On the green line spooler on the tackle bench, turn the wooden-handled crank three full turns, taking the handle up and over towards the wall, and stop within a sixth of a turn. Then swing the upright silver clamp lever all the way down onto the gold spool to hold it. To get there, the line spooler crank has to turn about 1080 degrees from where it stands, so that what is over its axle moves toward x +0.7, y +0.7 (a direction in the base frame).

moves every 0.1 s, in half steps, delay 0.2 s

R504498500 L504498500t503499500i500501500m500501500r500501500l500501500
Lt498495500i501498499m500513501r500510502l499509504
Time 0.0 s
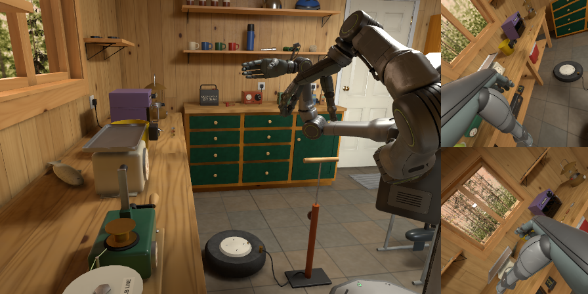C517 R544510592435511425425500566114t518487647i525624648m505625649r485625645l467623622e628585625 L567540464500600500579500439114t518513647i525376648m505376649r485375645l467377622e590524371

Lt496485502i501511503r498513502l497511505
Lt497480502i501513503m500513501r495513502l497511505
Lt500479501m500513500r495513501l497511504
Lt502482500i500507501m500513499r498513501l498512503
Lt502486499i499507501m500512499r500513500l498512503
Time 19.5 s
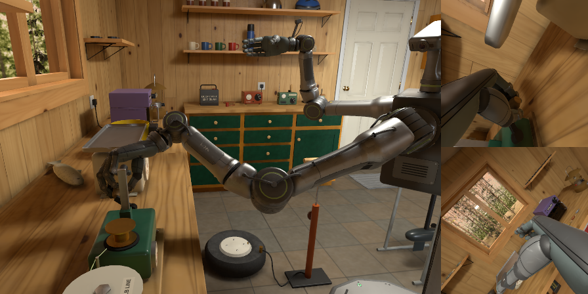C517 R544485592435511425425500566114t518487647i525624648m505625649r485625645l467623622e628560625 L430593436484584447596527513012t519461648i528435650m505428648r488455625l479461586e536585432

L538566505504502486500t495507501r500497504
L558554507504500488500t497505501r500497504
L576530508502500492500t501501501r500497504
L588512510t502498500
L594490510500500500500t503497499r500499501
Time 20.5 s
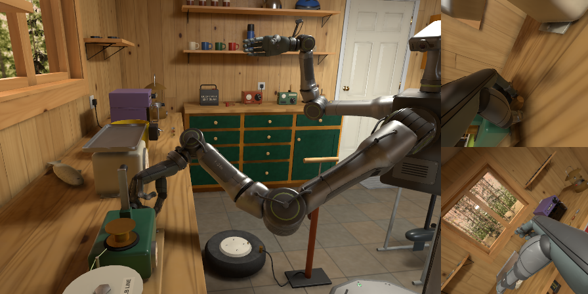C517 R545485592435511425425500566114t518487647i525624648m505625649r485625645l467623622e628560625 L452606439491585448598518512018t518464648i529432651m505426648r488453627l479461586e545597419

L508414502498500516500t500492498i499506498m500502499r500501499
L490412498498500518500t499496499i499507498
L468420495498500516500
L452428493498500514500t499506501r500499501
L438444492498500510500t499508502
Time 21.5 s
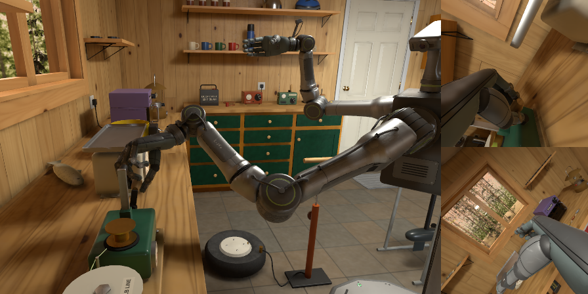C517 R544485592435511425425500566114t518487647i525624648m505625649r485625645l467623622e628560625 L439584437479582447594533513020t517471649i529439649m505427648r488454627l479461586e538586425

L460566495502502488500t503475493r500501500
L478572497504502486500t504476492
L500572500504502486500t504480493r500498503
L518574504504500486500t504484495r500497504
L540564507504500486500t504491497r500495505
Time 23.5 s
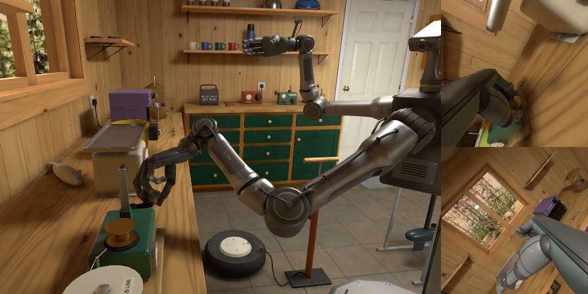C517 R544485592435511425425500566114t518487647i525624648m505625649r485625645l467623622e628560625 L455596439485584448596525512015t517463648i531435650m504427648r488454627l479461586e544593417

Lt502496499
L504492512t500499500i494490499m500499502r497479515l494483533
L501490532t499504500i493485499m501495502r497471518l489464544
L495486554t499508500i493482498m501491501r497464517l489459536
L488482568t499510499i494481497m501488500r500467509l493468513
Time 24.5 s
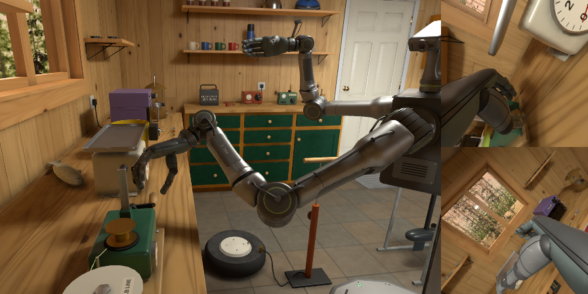C517 R544485592435511425425500566114t518487647i525624648m505625649r485625645l467623622e628560625 L452589452481581445596528507053t517480647i524408648m505410649r485409645l468409630e540594431

L486402426474524511500t501511500i501490500m500489500r500490500l500489499
L487414402478520511500t500511500i500489500m500489500r500489500l500490498
L489432392480520509500t500511500i500489500m500489500r500489500l500489497
L492454410484516508500t500511500i500489500m500489500r500489500l500491496
L497474444490510504500t500511500i500490500m500489500r500489500l500491496
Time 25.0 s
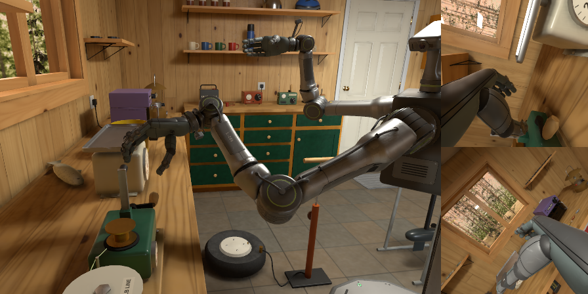C517 R544485592435511425425500566114t518487647i525624648m505625649r485625645l467623622e628560625 L449568440464567435592535484084t518495648i525393649m505393649r485392645l467391629e541582412

Lt500511500i500490500m500489500r500490500l500492496
Lt500509499i500494500m500491500r500491500
Li500496500l499495497
Li500498500
Li500498499
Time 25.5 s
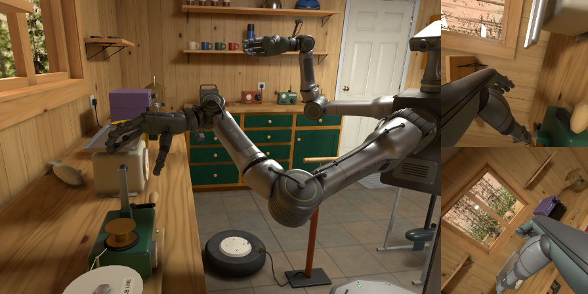C517 R544485592435511425425500566114t518487647i525624648m505625649r485625645l467623622e628560625 L447564431458562434590536477114t518512647i525378649m505377649r485376645l467379623e544577403

hold
hold
L504498498
hold
L504496496
L504496498
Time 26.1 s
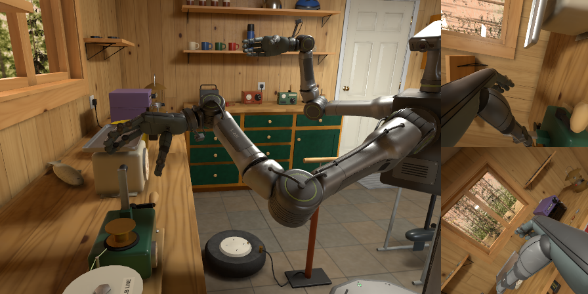C517 R544485592435511425425500566114t518487647i525624648m505625649r485625645l467623622e628560625 L447564431459563434591536477114t518513647i525376648m505376649r485375645l467380624e544577403

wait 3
Li500502501
Lt521487503i501493497m500496499r500499499
Lt555457497i503476488m500480496r499491497l498495497
Lt570421476i505461475m500463489r498482493l495492495
Lt546399452i505464473m501453478r496464481l490483488
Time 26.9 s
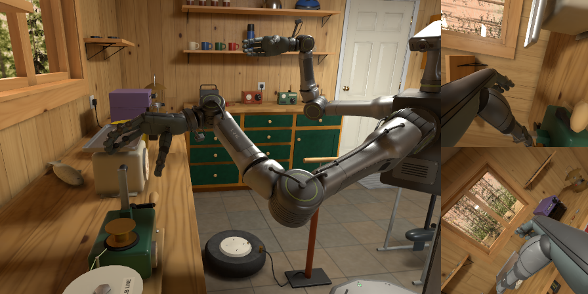C517 R544485592435511425425500566114t518487647i525624648m505625649r485625645l467623622e628560625 L447564430459563434591536477114t522511648i525375648m504375649r485375645l467380624e544577403

Lt498405446i504480482m501468481r495468480l487475478
Lt478440463m501482486l490482484
Lt479471480i501495495m500491491r498489489l494489488
Lt490491493r499492492
L504498494t494496498l498495493
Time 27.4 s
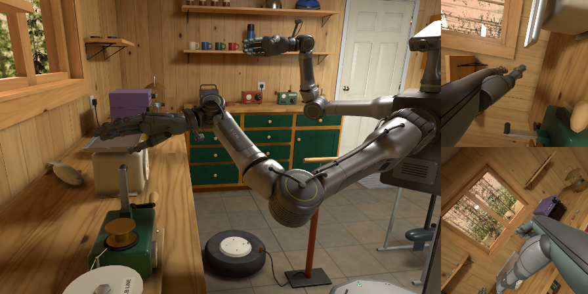C517 R544485592435511425425500566114t518487647i525624648m505625649r485625645l467623622e628560625 L447564430458563434591536477038t575383592i532333619m505321626r479334623l455359608e544577403

L501504468496494504500t496498500
L498512436492488506500i500500499
L496520410488484508500t499500501
L493522398486484508500i500500499
L493522398486482510500
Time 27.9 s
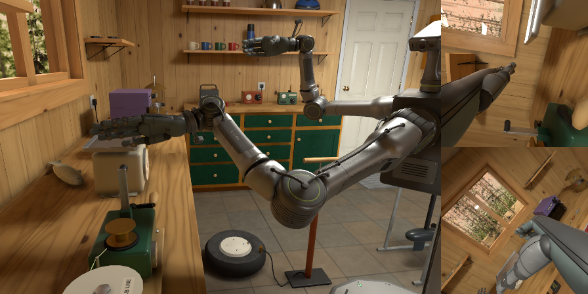C517 R544485592435511425425500566114t518487647i525624648m505625649r485625645l467623622e628560625 L447566424460560431591537480035t567376588i532329615m505317621r479327616l453357606e547576398

L495524400488484510500
L500530414492488506500i500500501
L506538426
L511538442
L511536452500500502500
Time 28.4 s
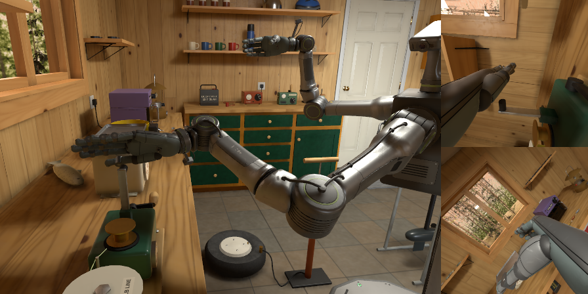C517 R544485592435511425425500566114t518487647i525624648m505625649r485625645l467623622e628560625 L445571403465552422590541487036t566377589i532329615m505317621r479327616l453357605e554575388

L509526458510498506500
L509518462524494509500
L507514464532492511500
L509518462538490511500
L507522462540490513500m500501501
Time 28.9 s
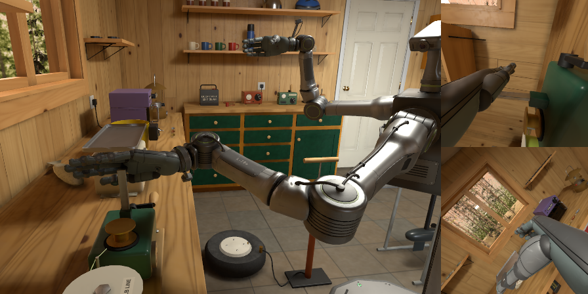C517 R544485592435511425425500566114t518487647i525624648m505625649r485625645l467623622e628560625 L446578395464556425589545491036t566377589i532329616m505317621r479327616l453357605e559570381

L507526460540490513500
L507530464540490511500
L507534470540490511500
L505536478540490511500
L504538482540490511500
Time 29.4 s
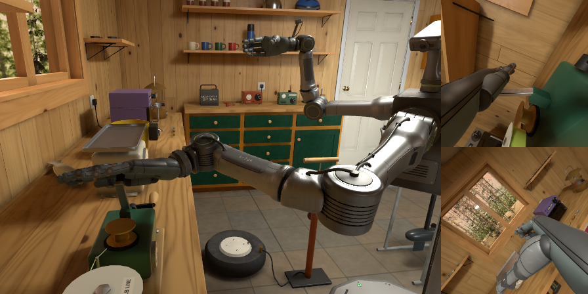C517 R544485592435511425425500566114t518487647i525624648m505625649r485625645l467623622e628560624 L447583388464571440585551510036t566377589i532329616m505318621r479327616l453357605e563563376

L504540486540490511500
L504544486540490509500
L502546490540490509500
L502546494538490507500
L502548498538490507500
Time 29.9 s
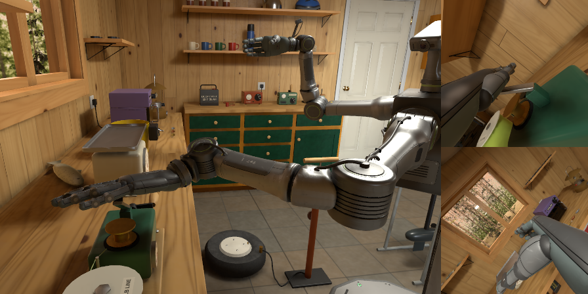C517 R544485592435511425425500566114t518487647i525624648m505625649r485625645l467623622e628560625 L447589386463582457580552529036t566377589i532329616m505317621r479327616l453357605e565560373

L502548502536490505500
L502544504526492503500
L502536504
R502498500
hold
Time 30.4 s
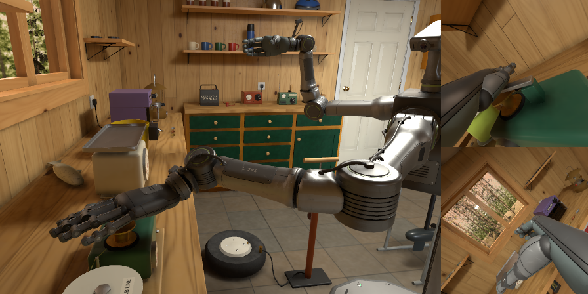C517 R544485592435511425425500566114t518487647i525624648m505625649r485625645l467623622e628560625 L447598386462590478575544549036t566377589i532329616m505318621r479327616l453357605e566561372

L502514504500500500500
hold
hold
L502478502
L500438504
L494400518490500500500
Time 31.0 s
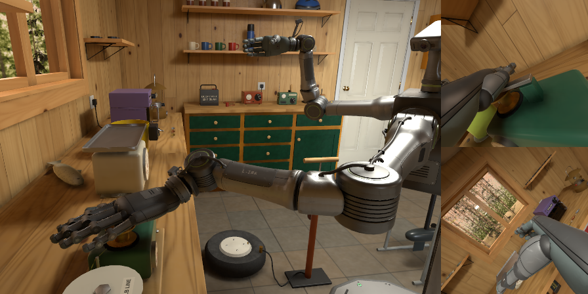C517 R544485592435511425425500566114t518487647i525624648m505625649r485625645l467623622e628560625 L447599386461590480575544549036t566377589i532329616m505318621r479327616l453357605e566560372

L489378534484500500500
R510496502 L481388552480500499500
R506498502 L474408561480500499500
L466430567482500496500
L464444569484500498500
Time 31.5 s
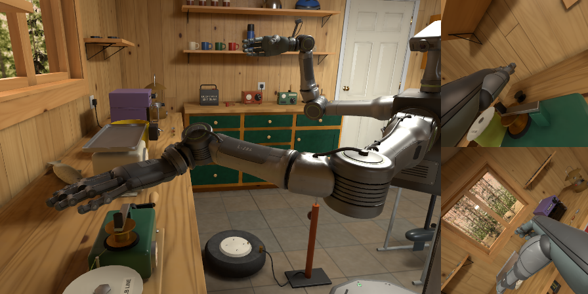C517 R545485592435511425425500566114t518487647i525624648m505625649r485625645l467623622e628560625 L444580392462588472575547546036t566377589i532329616m505318622r479327616l453357605e559558378

L472458561486500498500
L485472540
hold
R506498498 L502494504
hold
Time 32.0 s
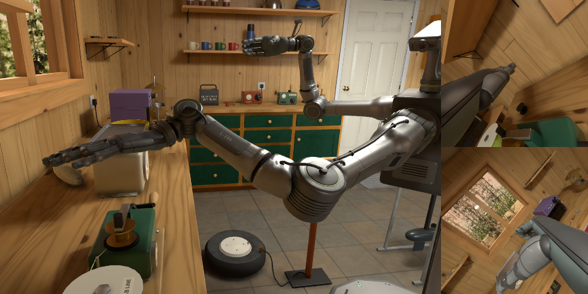C517 R544485592435511425425500566114t518487647i525624648m505625649r485625645l467623622e628560625 L438570403464586464576550541036t566377589i532329616m505318622r479327616l453357605e549566392

hold
hold
R504498502
L504496502
hold
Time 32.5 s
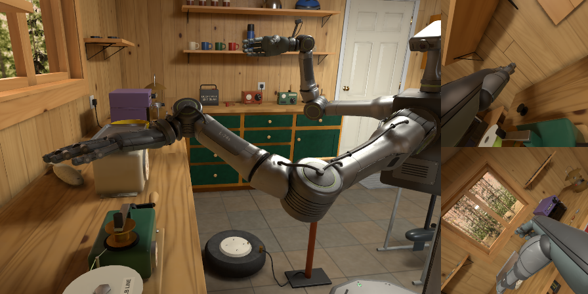C517 R544485592435511425425500566114t518487647i525624648m505625649r485625645l467623622e628560625 L438570403463586463576550541036t566377589i532329616m505318622r479327616l453357605e549567392

L502496502
hold
hold
hold
hold
hold
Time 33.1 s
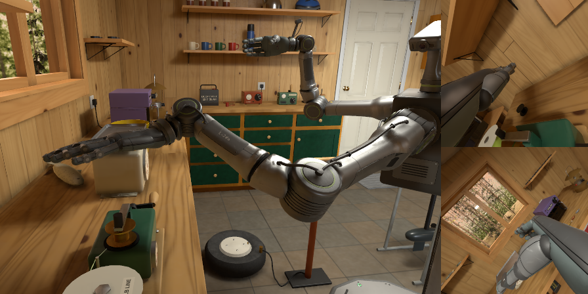C517 R544485592435511425425500566114t518487647i525624648m505625649r485625645l467623622e628560625 L437570404463586463576550541036t566377589i532329616m505318622r479327616l453357605e548567393

hold
hold
hold
hold
hold
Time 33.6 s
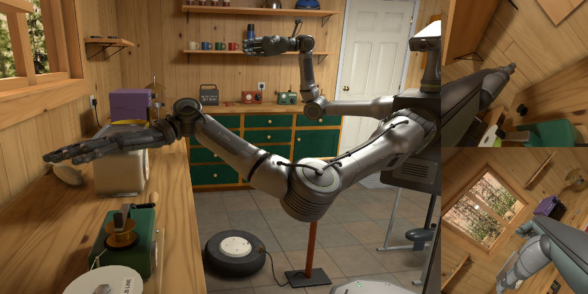C517 R544485592435511425425500566114t518487647i525624648m505625649r485625645l467623622e628560625 L437570404463586463576550541036t566377589i532329616m505318622r479327616l453357605e548567393

hold
hold
hold
hold
hold
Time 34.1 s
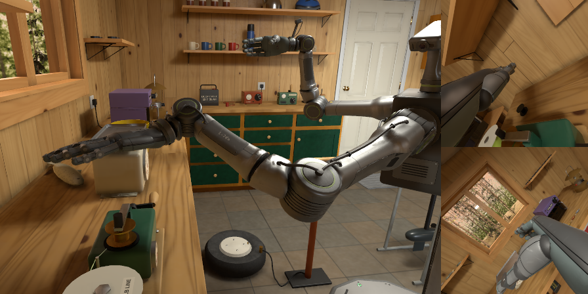C517 R544485592435511425425500566114t518487647i525624648m505625649r485625645l467623622e628560625 L437570404463586463576550541036t566377589i532329616m505318622r479327616l453357605e548567393

done
